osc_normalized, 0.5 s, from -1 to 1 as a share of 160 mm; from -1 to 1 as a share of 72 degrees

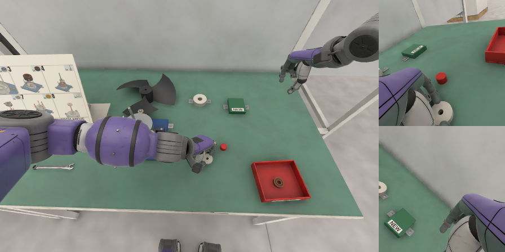R 530 -268 202, 0 0 -100, 97 23 0, 22, tips 15 21 124, 15 73 126, 7 43 74, -10 40 66. L 348 -41 -2, -14 -23 -96, -84 54 0, 18, tips 17 -23 107, 18 -69 108, 6 -44 64, -10 -42 56. Base. Head 4 55. Camera 114 5 538, 57 4 -82, 8 -100 0

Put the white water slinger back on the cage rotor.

[0.000, 0.000, 0.000, 0.000, 0.000, 0.000, 0.53, 0.000, 0.000, 0.000, 0.000, 0.000, 0.000, 0.000, 0.000, 0.000, 0.000, 0.000, 0.000, -0.005, -0.004, 0.254, 0.000, 0.000, 0.000, 0.94, 0.000, 0.000, 0.000, 0.000, 0.000, 0.000, 0.000, 0.000, 0.000, 0.000, 0.000, 0.000, 0.000, 0.000, 0.000, 0.000, 0.000]
